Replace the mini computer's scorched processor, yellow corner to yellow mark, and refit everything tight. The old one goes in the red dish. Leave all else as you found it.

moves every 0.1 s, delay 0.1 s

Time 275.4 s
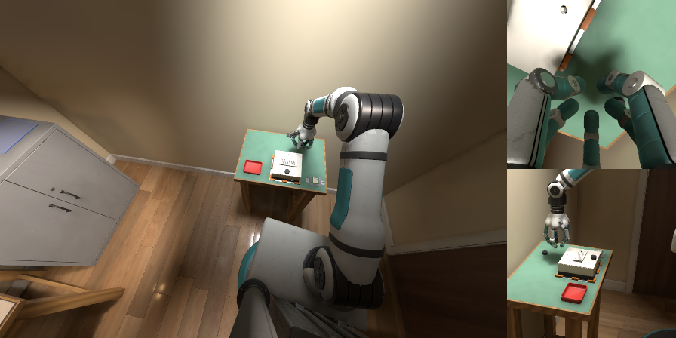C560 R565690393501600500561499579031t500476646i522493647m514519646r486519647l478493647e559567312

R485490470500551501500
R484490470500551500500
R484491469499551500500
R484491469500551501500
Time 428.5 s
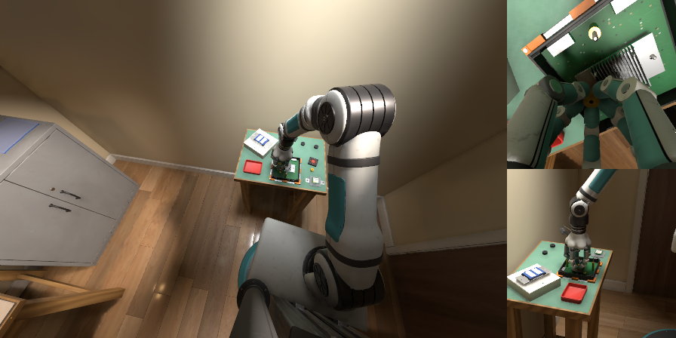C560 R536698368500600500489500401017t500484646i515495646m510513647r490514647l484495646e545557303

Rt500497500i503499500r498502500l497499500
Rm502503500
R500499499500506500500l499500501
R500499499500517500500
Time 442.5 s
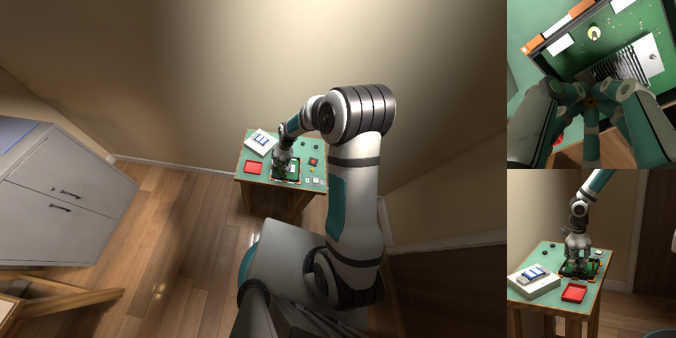C560 R536698368500600500490500401013t500485646i514496646m509511646r492511646l486495646e545557303

R501497499
hold
hold
R500494499
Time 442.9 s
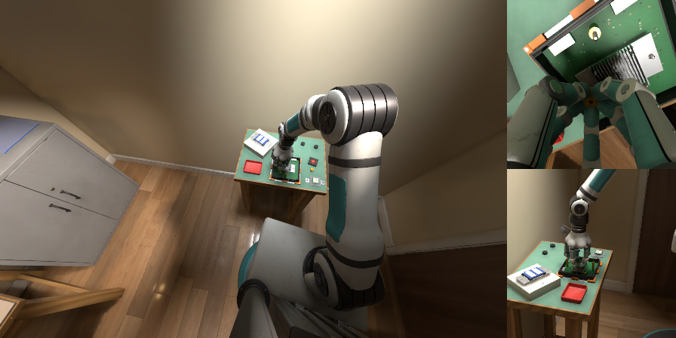C560 R536697368500600500490500401013t500485646i514496646m508511647r492511646l486495646e545556303

R501488499500502500500
R505481501500508500500
R511478505500518500500
R519480511500533500500
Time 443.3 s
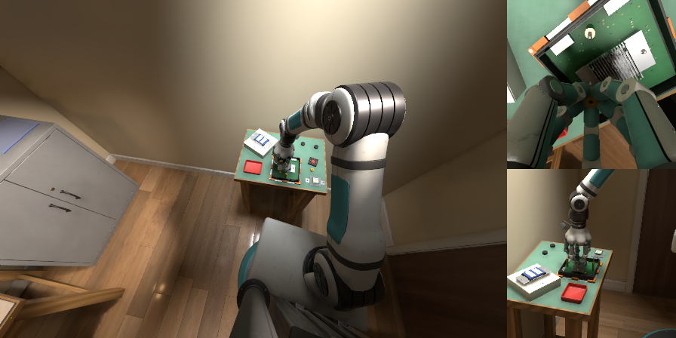C560 R537691369500600500482500402013t500485646i514496646m508511647r492511646l486495646e546554301

R525487515500547500500
R529494517500554500500
R530499517500556500500
R530502517500556500500
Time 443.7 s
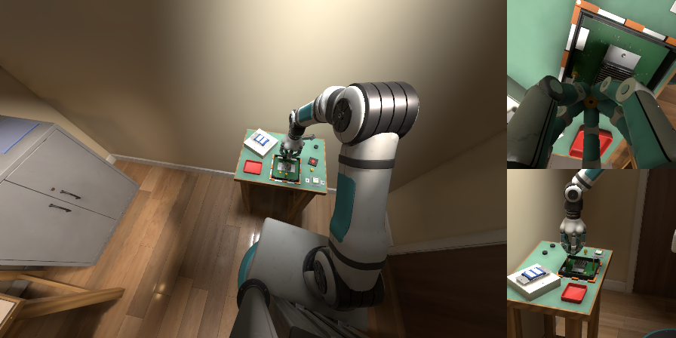C560 R547687376500600500423500436013t500485646i514496646m508511647r492511646l486495646e550554301

R530503518500556500500
R530505518500556500500
R529506517500557500500i488502493m492491493r507491494
R528508517500557499500
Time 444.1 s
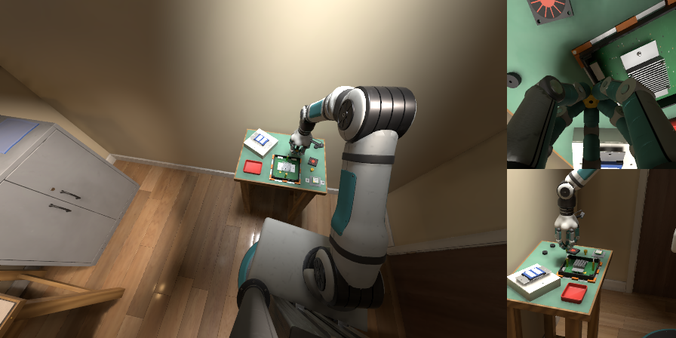C560 R560689384499600500401499513013t500485646i514496646m508511647r492511646l486495646e556559306

R528511516500556499500
R526515515500553500500
R523519513500548500500
R516520509501534500500
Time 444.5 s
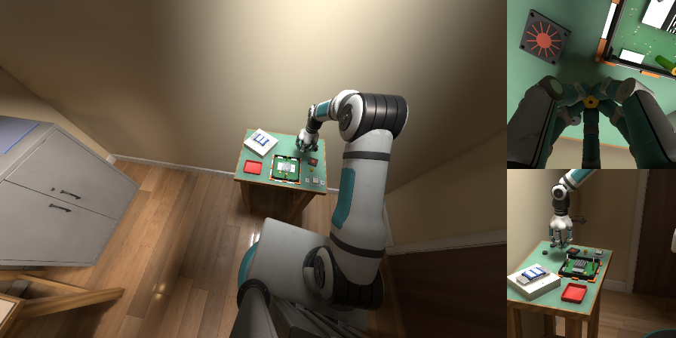C560 R571695391499600499440500580013t500485646i514495646m508511646r491511646l486495646e561567312

R509519504501519500500
R504511501
R501503499500502500500
hold
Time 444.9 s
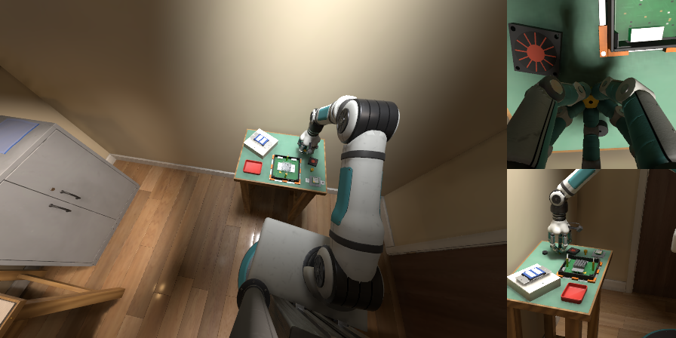C560 R574702393499600500462500593013t500485646i514495646m508511646r491511646l486495646e564573316

hold
hold
R501501499
R501503499
R500503499
